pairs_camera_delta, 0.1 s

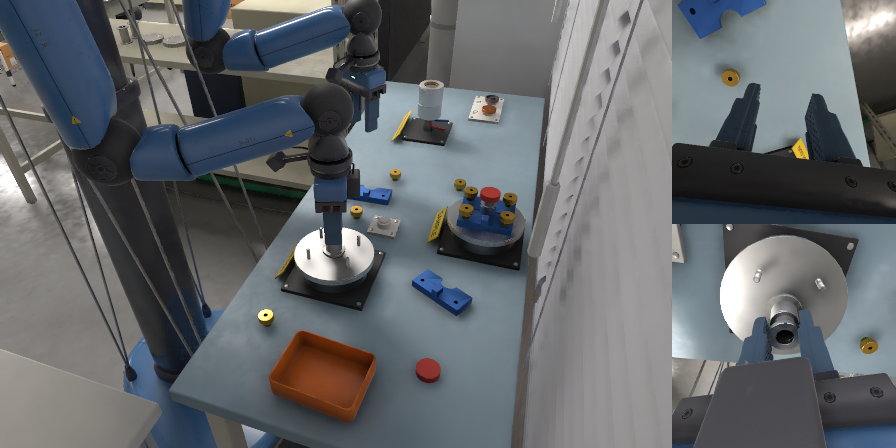R -4 11 863, 4 79 62, -2 62 -79, 28. L 60 -226 1109, 4 78 62, -60 -47 64, 45. Base. Camera 643, -4 -78 -62

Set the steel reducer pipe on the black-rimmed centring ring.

R: position x=+0 y=+1 z=+1 rotation rx=+0.1 ry=+0.1 rz=-0.1 grip=+12 | L: position x=+0 y=+0 z=+0 | base forward=+0 left=+0 turn_left=+0.0
